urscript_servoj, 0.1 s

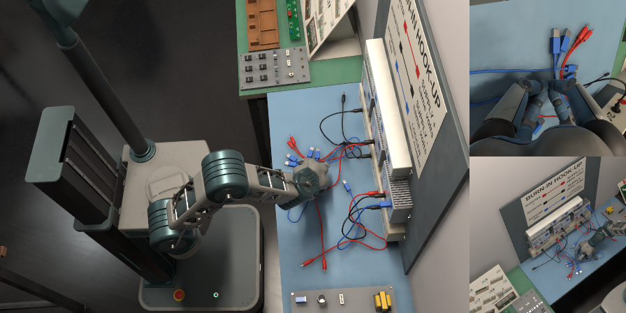R joints 72 -83 35 112 -31 15 -7, 490 90 22, 13 53 -84, 83 41 39, 3, tips 0 -11 158, 12 0 159, 0 12 159, -12 0 158. Torso joints 528. Base. Camera 470 -579 1377, -15 48 -87, 99 3 -16
servoj([1.2553, -1.4573, 0.6136, 1.9580, -0.5357, 0.2567, -0.1244])
rq_move(249)
set_thumb([0.000, -0.011, 0.158])
set_index([0.012, 0.000, 0.159])
set_middle([0.000, 0.012, 0.159])
set_ring([-0.012, 0.000, 0.158])
set_torso([0.528])
set_base([0.000, 0.000, 0.0000])

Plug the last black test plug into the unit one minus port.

servoj([1.2503, -1.4587, 0.6133, 1.9594, -0.5323, 0.2559, -0.1179])
rq_move(255)
set_thumb([0.000, -0.011, 0.157])
set_index([0.003, 0.000, 0.157])
set_middle([0.000, 0.004, 0.157])
set_ring([-0.007, 0.000, 0.157])
set_base([0.000, 0.000, 0.0004])
